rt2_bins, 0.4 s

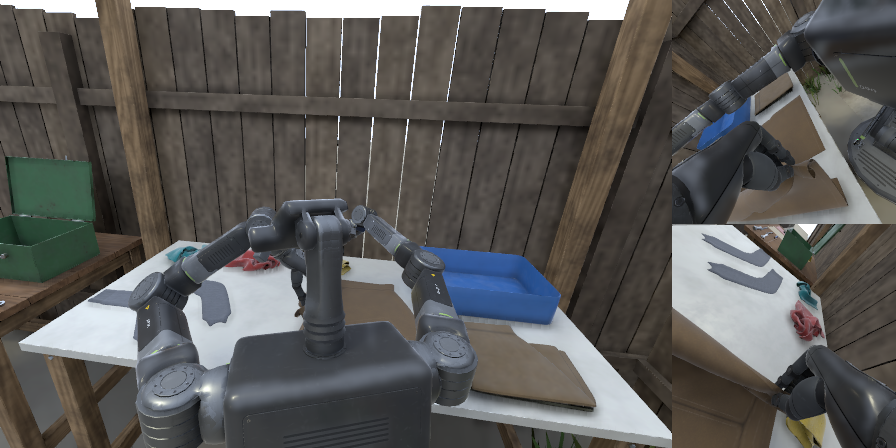R 707 -148 99, 0 0 -100, 50 87 0, 2, tips 16 33 125, 22 49 125, 2 50 126, -13 48 122, -27 49 109. L 339 -5 194, 0 0 -100, 21 98 0, 0, tips 14 -40 125, 22 -51 126, 2 -49 125, -13 -47 121, -27 -49 109. Base. Camera -302 79 641, 91 -21 -35, -21 -98 4

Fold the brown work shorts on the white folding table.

0 128 127 128 128 128 128 254 128 128 128 128 128 128 128 128 128 128 128 128 128 128 128 128 126 128 128 128 128 255 128 128 128 128 128 128 128 128 128 128 128 128 128 128 128 101 54 128
